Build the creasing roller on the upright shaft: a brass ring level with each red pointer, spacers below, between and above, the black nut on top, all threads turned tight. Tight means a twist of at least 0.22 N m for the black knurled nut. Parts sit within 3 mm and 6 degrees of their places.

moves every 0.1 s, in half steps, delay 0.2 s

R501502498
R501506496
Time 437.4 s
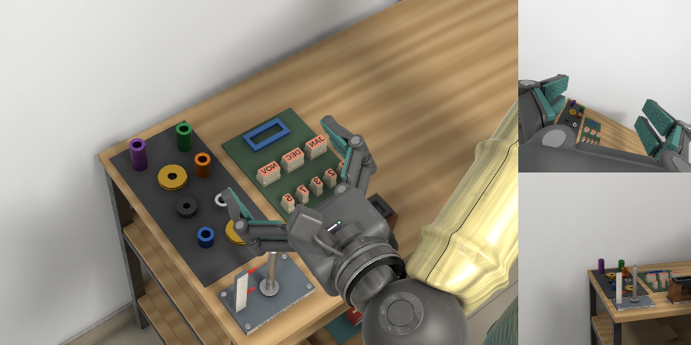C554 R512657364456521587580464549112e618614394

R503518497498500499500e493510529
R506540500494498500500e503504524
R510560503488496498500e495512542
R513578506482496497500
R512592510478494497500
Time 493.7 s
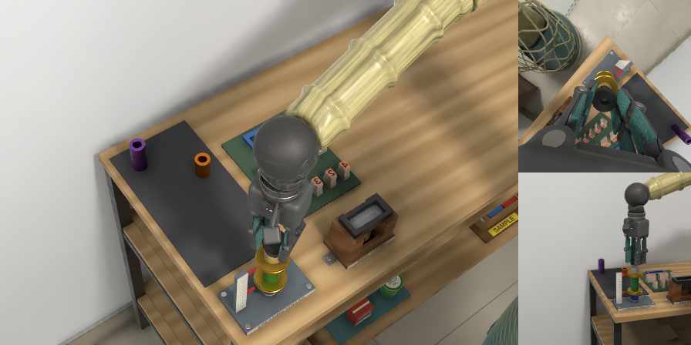C554 R516753399499600500412499547035e612663465

R499514496501584498500
R500514494502602501500
R499514496502606501500
R500506500502606499500
R500504500502608501500
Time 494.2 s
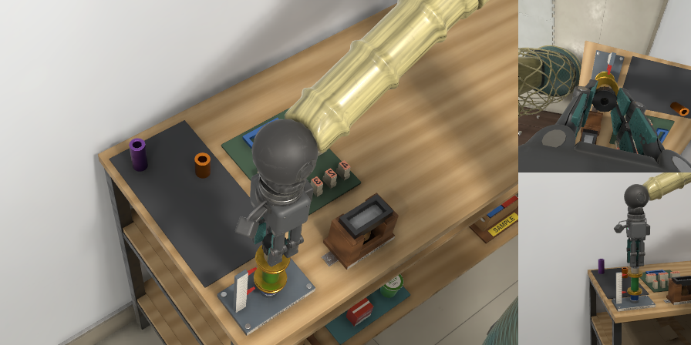C554 R516755398500600500476500597034e612654457

R500504500502606499500e490472464
R500504500502606499500
R500504500502608499500
R500506500502608499500
R500506500502606499500
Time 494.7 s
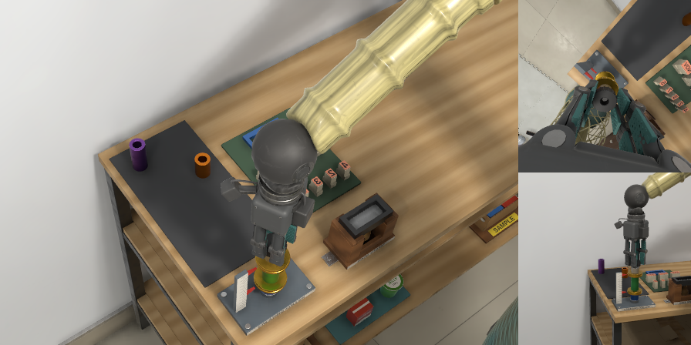C554 R516755398500600499562501579034e614638442

R502506501502606499500e476474442
R502506501503606497500
R500506500505606497500
R500506500503606497500
R500506500503600497500
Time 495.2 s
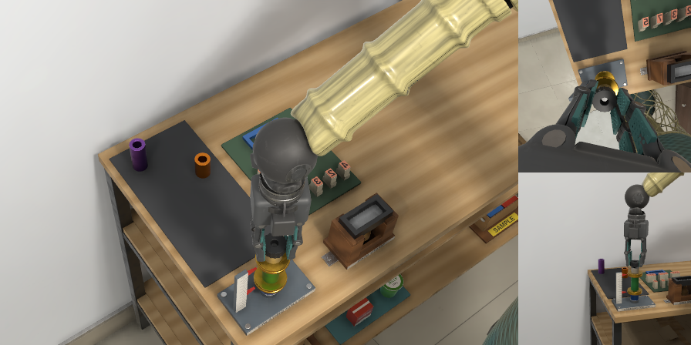C554 R516755398499600499599501490034e614624420

R500506500503562497500
R499506502503522497500
hold
hold
R499506502501500498512
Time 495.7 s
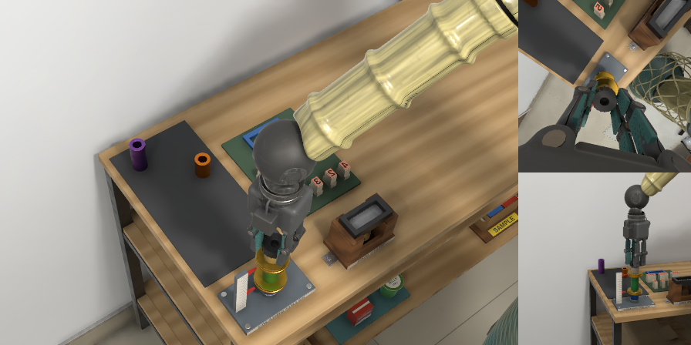C554 R516755398499600499584500445034e613620407

hold
hold
hold
R502498494502478501500
R501500496500436500500
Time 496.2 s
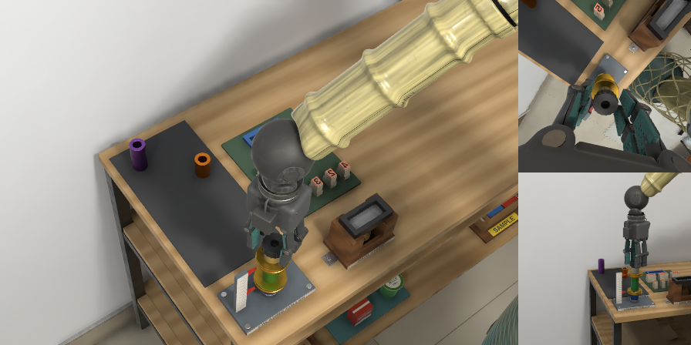C554 R516755399500600500585500447046e613620408

R501500498500406500500e481562618
R499502498500398500500
R500500494500398500500
R500500494498398499500e482580612
R499500498498398499500
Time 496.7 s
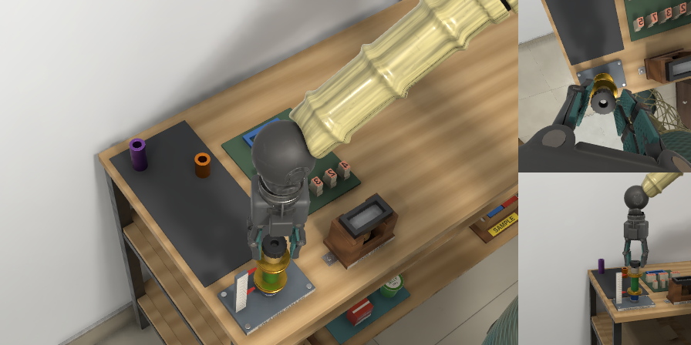C554 R516755399500600501597500524046e614628428

R499500498498400501500
R499500496498400501500
R499502496500398500500
R499502496500398500500e479584575
R499502496500398500500
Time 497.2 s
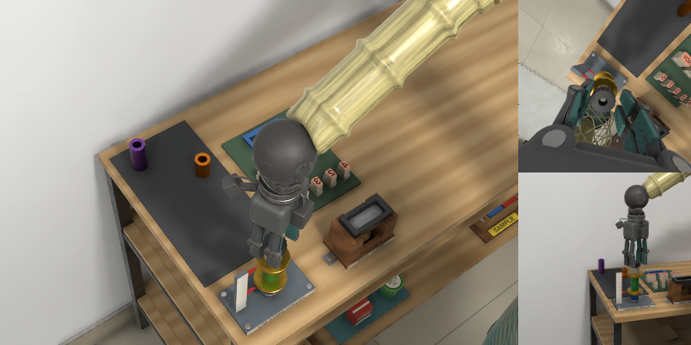C554 R516755399500600500534500594046e613644448

R500500494500398500500
R499500496500398500500
R499500496498398499500
R499502496498398499500
R499502496499398502500
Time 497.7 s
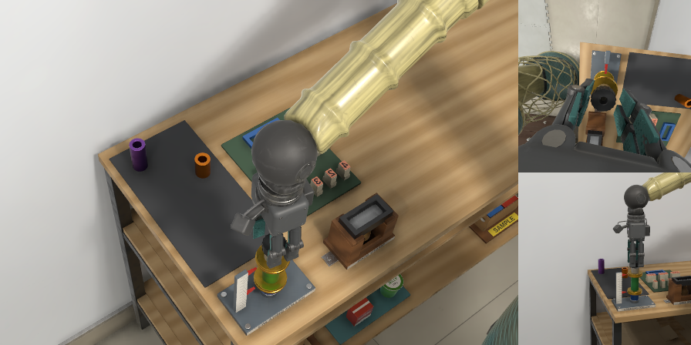C554 R516755399500600500433500574046e612659461

R501500496499398502500
R501500496500398500500
R499502496500398500500
R497502495500398500500
R499500496500398500500
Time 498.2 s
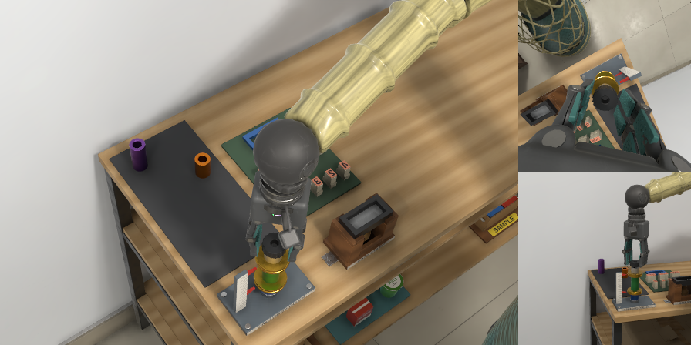C554 R516755399500600500400500495046e610673470

R501500496500398500500
R499502496500398500500
R499502496500398500500
R499500496500398500500
R499500496500422500500
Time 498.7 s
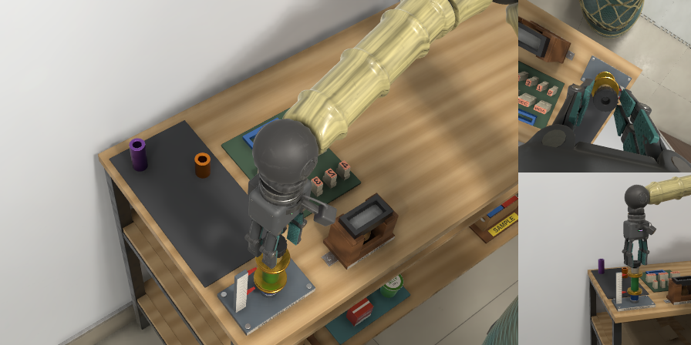C554 R516755399500600499457499410046e608685474

R499502496500464500500
hold
R499500496502500501500
R501500496502500501460
R501500496500500500460
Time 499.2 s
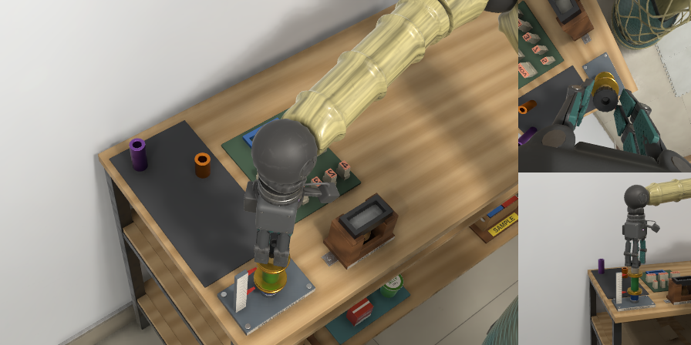C554 R516755399500600500482500402046e607688475

R499500496500500500460
R498500499500500500465
hold
hold
R498500499500526500500
R499500498502568501500
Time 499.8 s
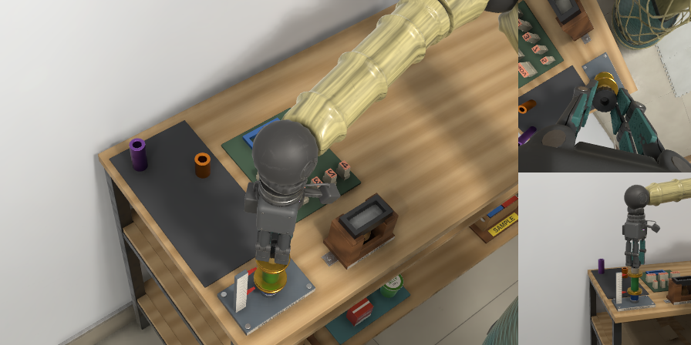C554 R516755398500600499482499402034e607688475

R498500499502596501500
R498500499500606500500
R500502500502606499500
R500502500502606499500
R500502500502608499500
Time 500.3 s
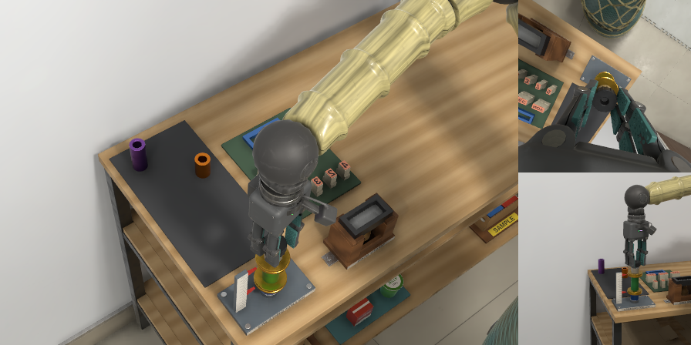C554 R516755398500600499421499439034e609678472

R500502500502608499500
R500502500501606498500
R500502500501606498500
R500502500501606498500
R500502500501608496500
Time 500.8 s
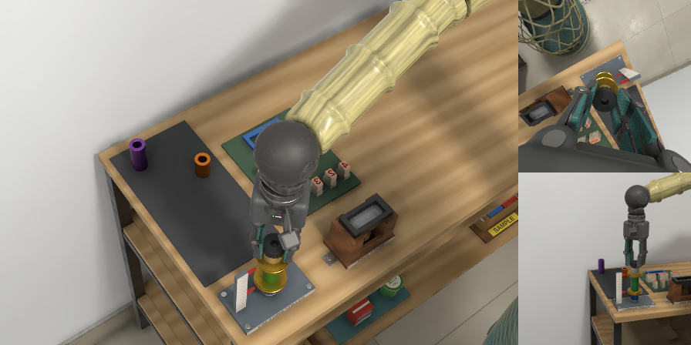C554 R516755398499600499410499543034e611665466

R500502500501608496500
R500502500501606498500
R500502500501606498500
R500502500501608498500
R500502500501606498500
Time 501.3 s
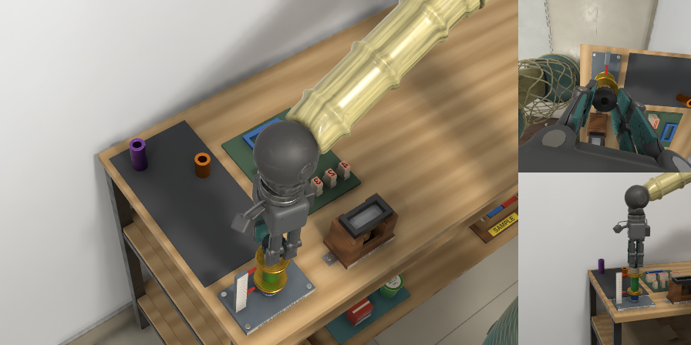C554 R516755398499600500488500599034e613651455

R500504500501606498500
R500504500501608498500
R500504500502606499500
R500504500502606499500
R500504500502608499500
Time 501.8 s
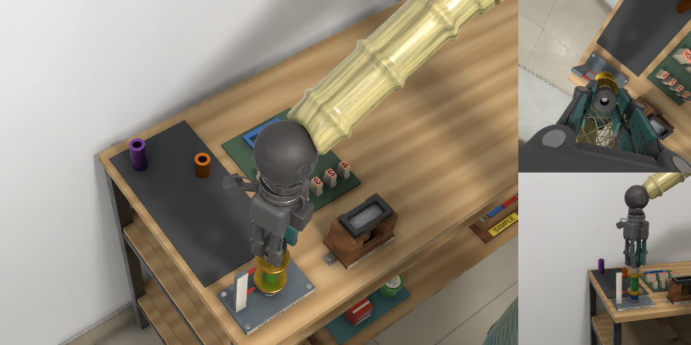C554 R516755398499600499578501563034e614636439

R500504500503608497500e473478439
R500504500503606497500
R502504501503608497500
R502504501503606497500
R501504502503606497500e459496435
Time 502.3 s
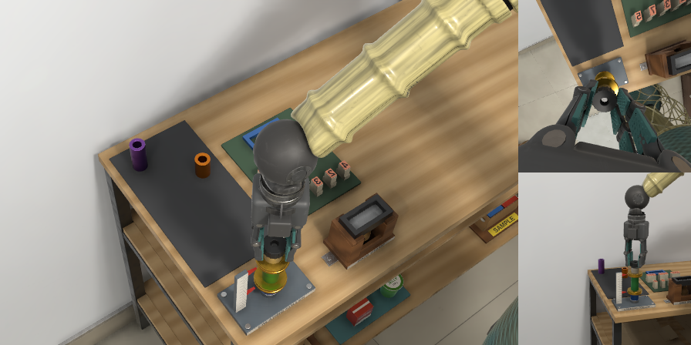C554 R516755398499600499595501468034e614623416

R501504502501608496500
R499504502501584496500
R499504502503540497500
hold
hold
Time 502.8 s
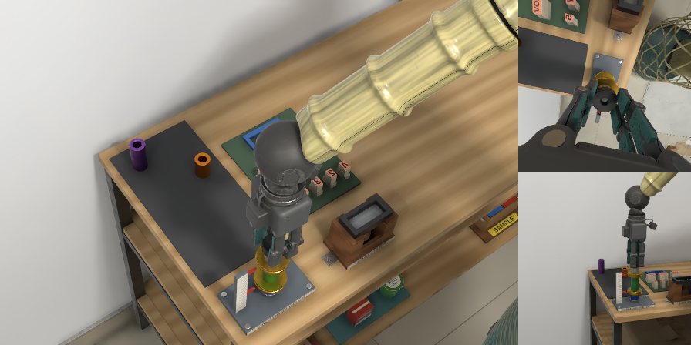C554 R516755398499600499546500411034e612617396

R501504502501502498512
hold
hold
hold
hold
hold
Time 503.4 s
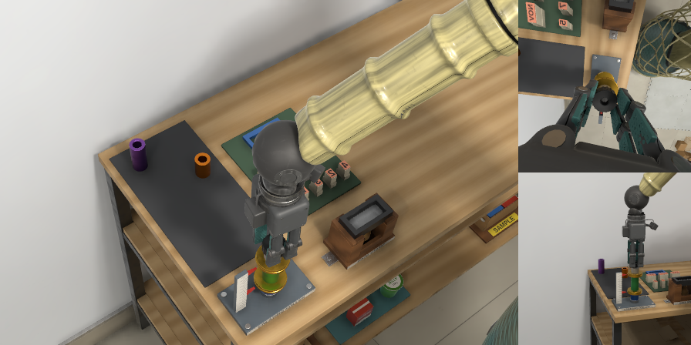C554 R516755398500600499545499411034e612617396

hold
hold
R500500494502492501500e472530552
R499500496500458500500e479544609
R499500498500422500500
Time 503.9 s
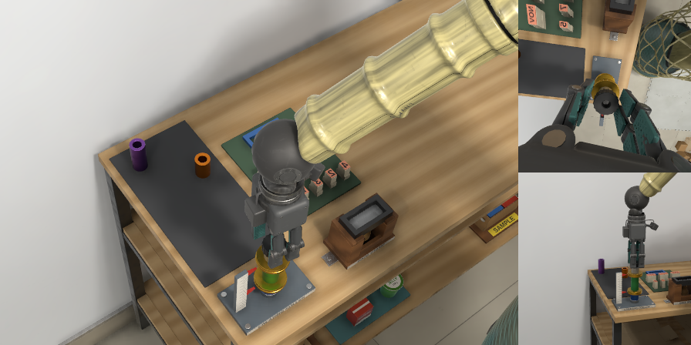C554 R516755399500600500545500411046e612617397

R500502500500404500500
R502500494500400500500
R500500494498400499500
R499500498498400499500
R499500498498398501500
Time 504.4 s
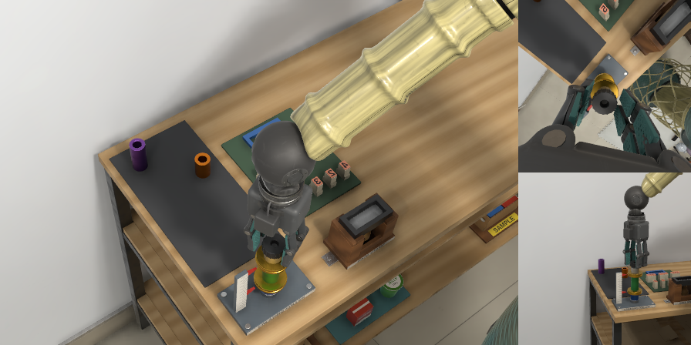C554 R516755398500600500595500470046e613626423

R500500494499398502500
R500502494500398500500
R499502496500398500500
R499500498498398499500
R499500496498398499500e483586576
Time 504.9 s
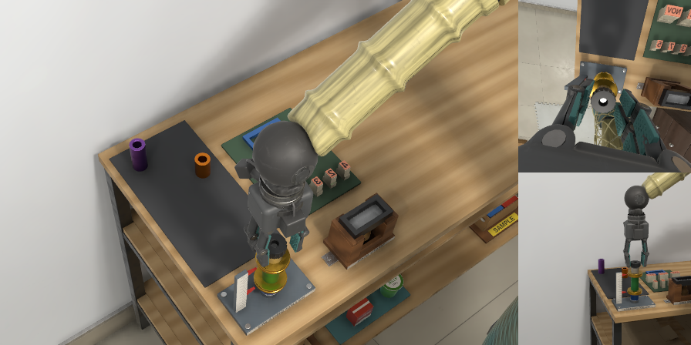C554 R516755399500600500578500563046e613641445

R499500496500398500500
R500502494500400500500
R499502496500400500500
R499502498500398500500
R499500496500398500500
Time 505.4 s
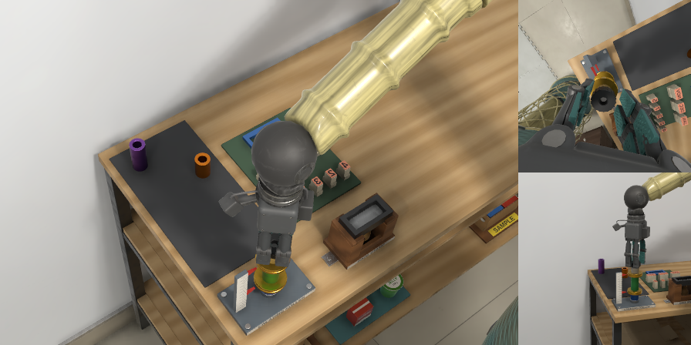C554 R516755399500600500492500600046e612656459

R500500494498398499500
R501500496498398499500
R501502498500398500500
R499502496500398500500
R498500493500398500500
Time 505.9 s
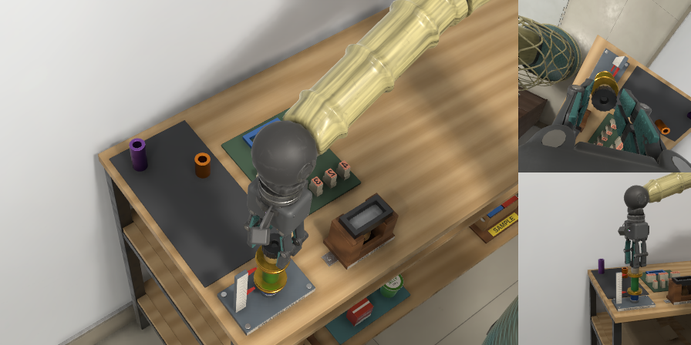C554 R516755399500600500408500540046e610670468

R499500496500398500500
R501500496500398500500
R499500496500400500500
R499502496500398500500
R499502496500398500500
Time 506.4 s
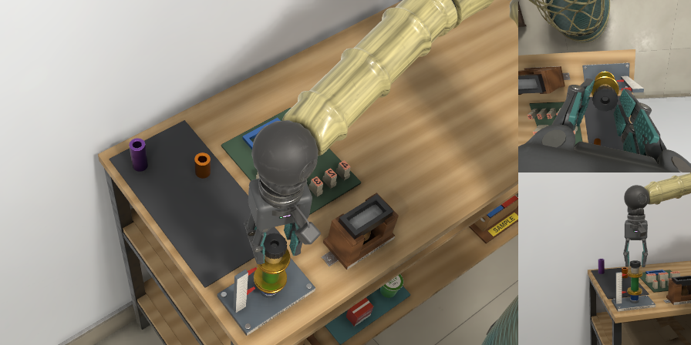C554 R516755399500600500411500454046e608682473

R499502496500402500500
R499500496500438500500
R499500496500478500500
R499500496500496500500
R501500496500500500460
